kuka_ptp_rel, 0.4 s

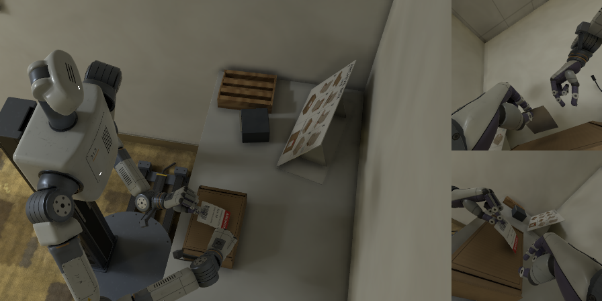R joints 34 41 -49 95 94 -52 -56, 501 -88 147, 5 30 -95, 17 94 31, 7, tips 15 31 125, 15 62 125, 6 43 74, -10 40 66, -21 39 60. L joints -18 6 -41 90 37 57 -38, 408 11 148, 97 -14 -22, -24 -12 -96, 0, tips 15 -41 124, 18 -51 126, 6 -45 63, -10 -43 56, -22 -42 51. Torso joints 769. Camera 686 -720 1793, -13 51 -85, 98 20 -3

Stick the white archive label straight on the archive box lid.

R: PTP_REL {A1 0.02, A2 -0.05, A3 0.01, A4 -0.12, A5 0.05, A6 -0.04, A7 -0.07}
R: GRIP(6.8)
L: PTP_REL {A1 1.16, A2 -0.49, A3 0.23, A4 -1.70, A5 0.01, A6 0.17, A7 0.68}
